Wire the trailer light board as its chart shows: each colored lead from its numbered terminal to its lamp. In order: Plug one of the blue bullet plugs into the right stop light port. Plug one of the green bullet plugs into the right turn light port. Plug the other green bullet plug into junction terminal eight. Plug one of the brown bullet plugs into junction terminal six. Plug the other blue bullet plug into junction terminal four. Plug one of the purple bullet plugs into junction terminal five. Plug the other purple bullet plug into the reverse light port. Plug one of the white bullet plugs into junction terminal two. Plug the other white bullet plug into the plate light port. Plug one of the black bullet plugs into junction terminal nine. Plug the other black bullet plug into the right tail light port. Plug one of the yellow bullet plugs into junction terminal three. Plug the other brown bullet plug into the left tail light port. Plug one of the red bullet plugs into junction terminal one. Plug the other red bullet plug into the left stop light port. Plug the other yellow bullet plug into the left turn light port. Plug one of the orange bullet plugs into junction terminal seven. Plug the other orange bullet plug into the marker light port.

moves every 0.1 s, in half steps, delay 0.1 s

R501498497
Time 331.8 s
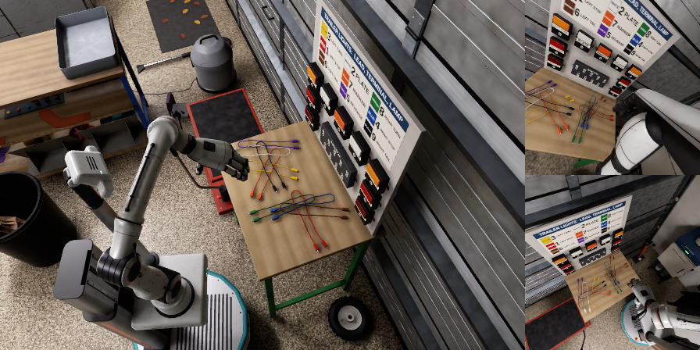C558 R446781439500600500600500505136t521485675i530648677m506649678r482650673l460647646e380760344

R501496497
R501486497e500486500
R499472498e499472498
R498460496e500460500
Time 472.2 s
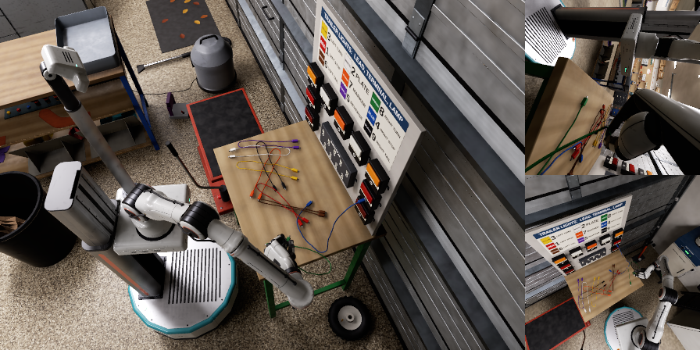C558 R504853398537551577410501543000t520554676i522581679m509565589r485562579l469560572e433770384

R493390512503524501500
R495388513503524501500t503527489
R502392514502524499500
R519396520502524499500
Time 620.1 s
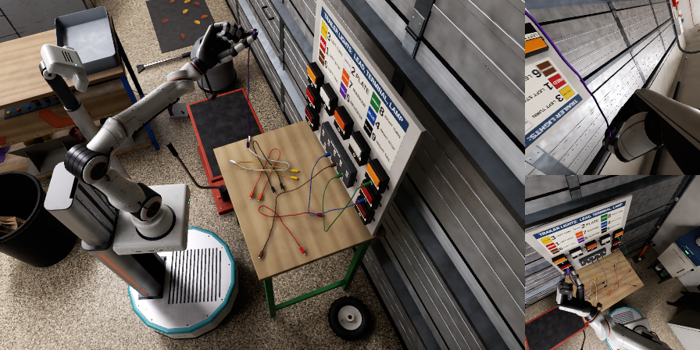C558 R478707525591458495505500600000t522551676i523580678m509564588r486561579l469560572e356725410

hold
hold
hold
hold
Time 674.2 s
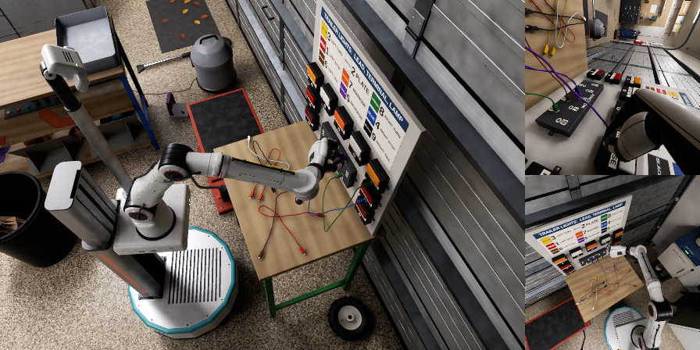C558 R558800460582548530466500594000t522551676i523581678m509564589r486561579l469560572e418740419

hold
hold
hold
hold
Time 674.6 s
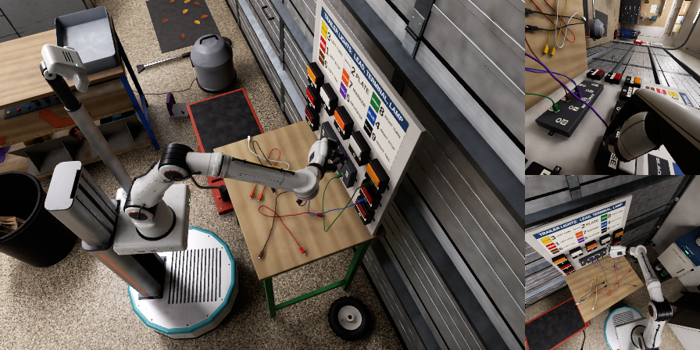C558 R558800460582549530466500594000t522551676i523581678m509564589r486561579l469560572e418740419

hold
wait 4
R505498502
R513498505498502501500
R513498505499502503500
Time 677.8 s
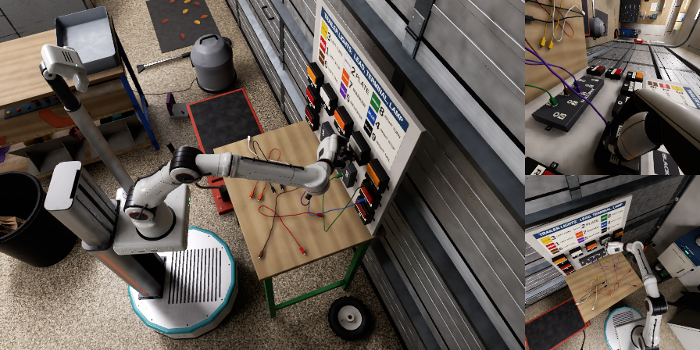C558 R565800463581550529467500594000t523553676i524580678m509564589r486561579l469560572e425746420

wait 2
R504498500
R507498501
hold
R509500500
R510500502
R511500504
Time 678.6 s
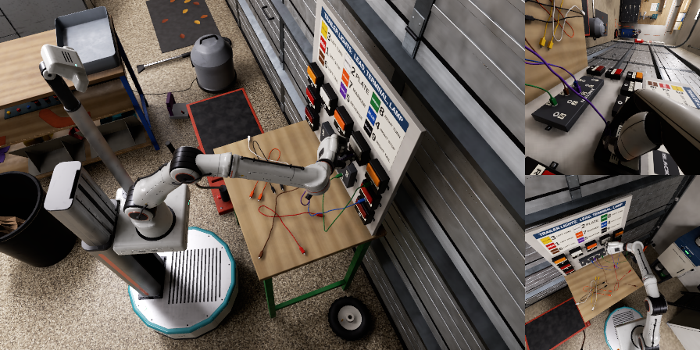C558 R566800463581550529466500594000t523553676i524580678m509564589r486561579l469560572e425746420

R512500503
hold
hold
R502500499
R491500495
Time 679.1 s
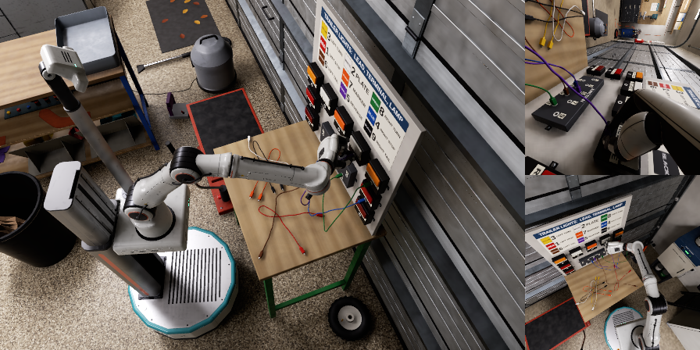C558 R566800463581551529467501594000t523553676i524581678m509564589r486561579l469560572e425746420

R483500493
R476500492t501516495i502482493
R478498491500500500500t502518494i502480492
Rt504519494i503479492
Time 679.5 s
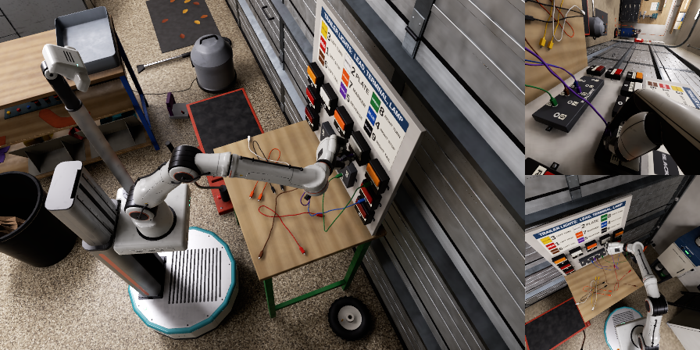C558 R564801463582550529467500594000t521552676i524580678m509564589r486561579l469560572e423744420

Rt503517494i502481493
R498500501t503511497i502488496
Rt502508498i500491497
hold
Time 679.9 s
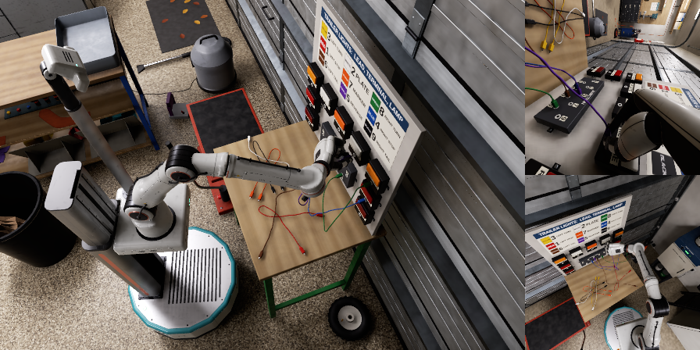C558 R563801462582550528467500594000t521552676i523580678m509564589r486561579l469560572e422743420

hold
hold
hold
hold
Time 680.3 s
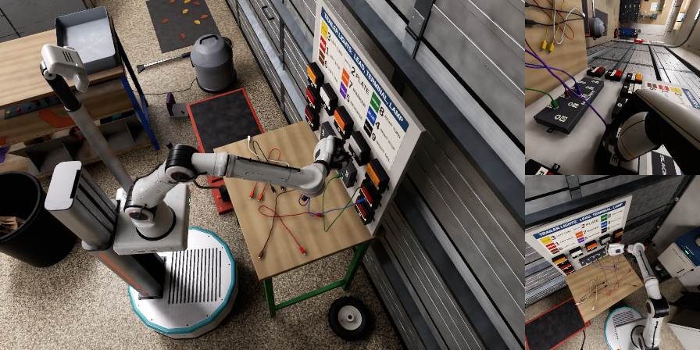C558 R562800462582550528467500594000t522551676i523580678m509564589r486561579l469560572e422743420

hold
hold
hold
hold
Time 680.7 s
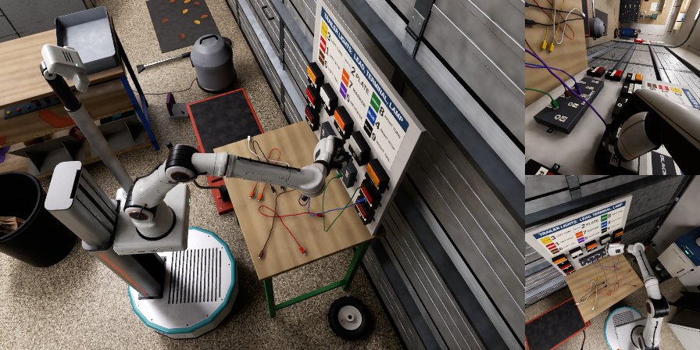C558 R562800462582550528467500594000t522551676i523580678m509564589r486561579l469560572e422743420

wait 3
R499496498500500504500
R502496499497502508500
R504496498495502509500
R503496501497502508500
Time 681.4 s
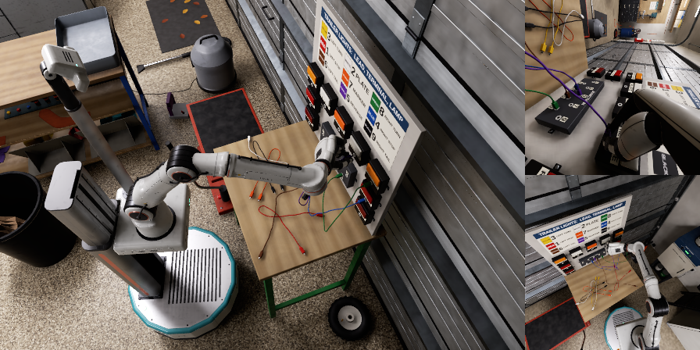C558 R563800462580554527468500595000t522551676i523580678m509564589r486561579l469560572e422744420

R504496500
R505496502
R505498502
R505498502
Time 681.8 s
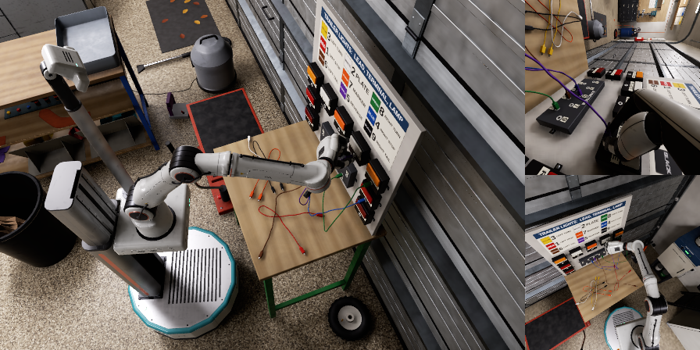C558 R564800462578556526468500595000t522551676i523580678m509564589r486561579l469560572e424745420

R507498501t502512496i502490497
R507496501t502514496i502487496
R507496501t502516495i503485495
R507496501t501517494i502483494
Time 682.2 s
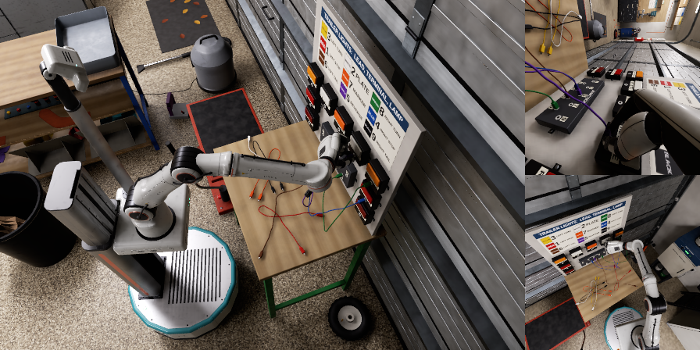C558 R565800463578556527468500595000t523552676i523581678m509564589r486561579l469560572e425746421

R507496501t501519494i503480493
R507496501t501520493i503479492
Rt501519493
R507498501
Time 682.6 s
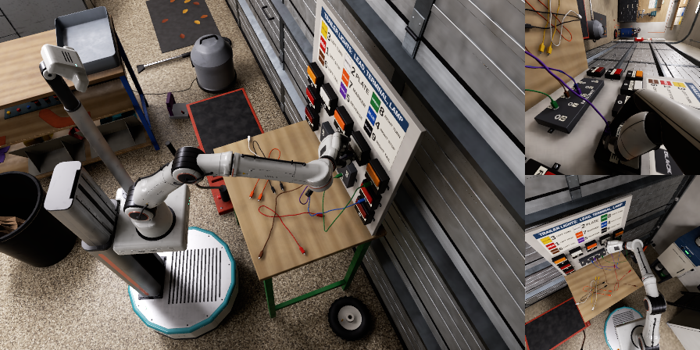C558 R565800463578556527468500595000t523553676i523581678m509564589r486561579l469560572e426747421

hold
hold
hold
hold
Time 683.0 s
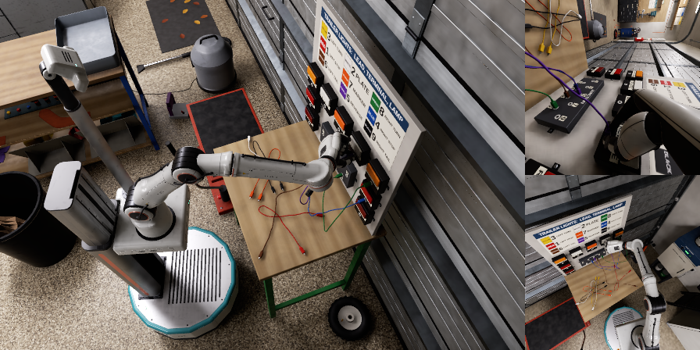C558 R566800463578556527468500595000t523553676i523581678m509564589r486561579l469560572e426747421

hold
hold
hold
hold
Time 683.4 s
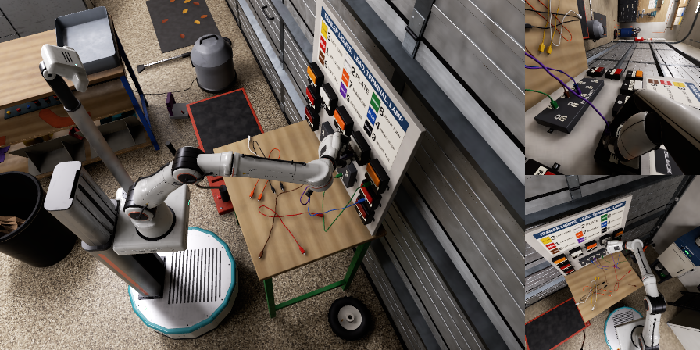C558 R566800463578556527468500595000t523553676i523581678m509564589r486561579l469560572e426747421

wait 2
Rt500516495i503482494
R509498500t499512496i502486495
R504498500t499509497i501489496
R501500497t499506498i501492497
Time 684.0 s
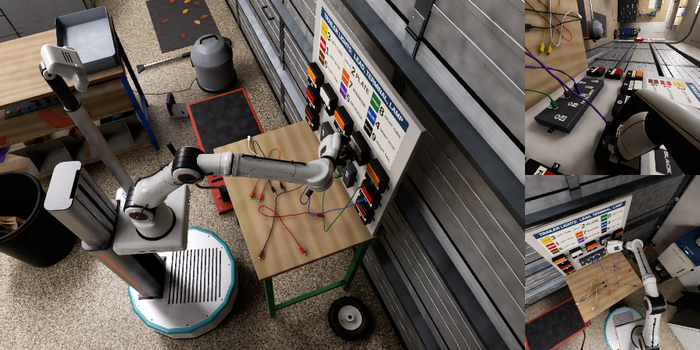C558 R566800463578556527468500595000t523553676i523581678m509564589r486561579l469560572e426747421

R498500496t499505498i501493498
R496498497t499504499i501494499m500499501r500500501l501499501
R494498496t499504499i500495499m500499503r500499502l501499502
R491498495500500500500t499503500i500496499m500499504r500499503l501498503
